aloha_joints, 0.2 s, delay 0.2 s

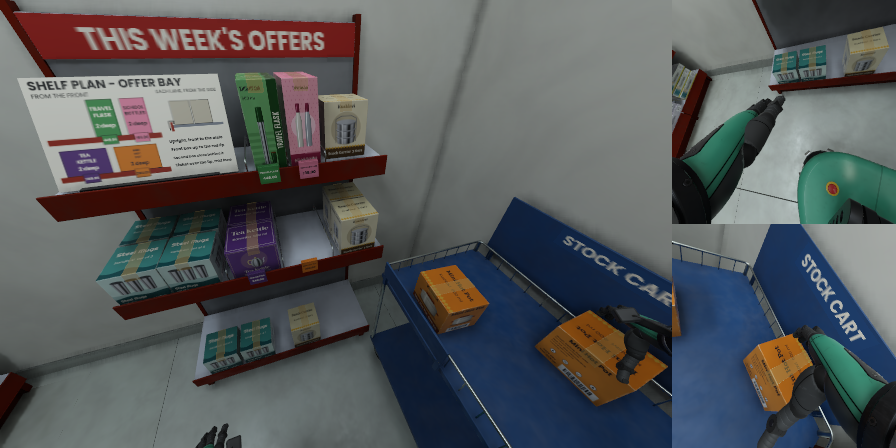R joints -32 48 36 96 44 -53 20, 337 -619 894, 1 1 -100, 83 -56 0, 96, tips 15 -36 106, 21 130 106, 4 130 108, -13 131 104, -31 125 83. L joints -12 53 -59 98 -17 -48 135, 167 259 622, -4 -32 -95, -65 -71 27, 29, tips 56 -104 75, 26 -143 97, 4 -153 102, -18 -145 97, -40 -123 85. Torso joints 355. Base. Head 0 36. Camera 101 0 1426, 79 0 -61, 0 -100 0
[-0.212, 0.922, -1.037, 1.702, -0.294, -0.846, 2.364, 0.31, 0.056, -0.104, 0.075, 0.026, -0.143, 0.097, 0.004, -0.153, 0.102, -0.018, -0.145, 0.097, -0.040, -0.123, 0.085, -0.551, 0.830, 0.631, 1.680, 0.771, -0.932, 0.341, 1.00, 0.015, -0.036, 0.106, 0.021, 0.130, 0.106, 0.004, 0.130, 0.108, -0.013, 0.131, 0.104, -0.031, 0.125, 0.083, 0.355, 0.000, 0.000, 0.000, 0.001, 0.627]

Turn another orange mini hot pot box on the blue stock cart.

[-0.212, 0.922, -1.037, 1.702, -0.294, -0.846, 2.364, 0.30, 0.056, -0.104, 0.075, 0.026, -0.143, 0.097, 0.004, -0.153, 0.102, -0.018, -0.144, 0.098, -0.040, -0.122, 0.086, -0.318, 0.877, 0.465, 1.530, 0.533, -1.032, 0.698, 1.00, 0.015, -0.036, 0.106, 0.021, 0.131, 0.107, 0.004, 0.131, 0.109, -0.013, 0.131, 0.104, -0.031, 0.125, 0.083, 0.355, 0.000, 0.000, 0.000, 0.002, 0.627]
